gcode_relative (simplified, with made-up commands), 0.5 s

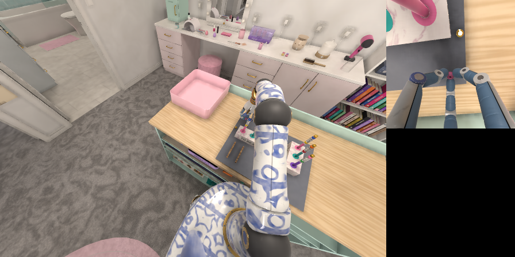R 628 191 59, 1 -1 -100, 62 79 0, 11, tips 0 -13 146, 11 6 146, -12 7 146. Base. Camera 0 190 716, 47 31 -83, 55 -83 0

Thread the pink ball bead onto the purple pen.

G91 G1 X-10.0 Y-13.8 Z93.7 A0.0 B-0.1 C2.5 S0.0
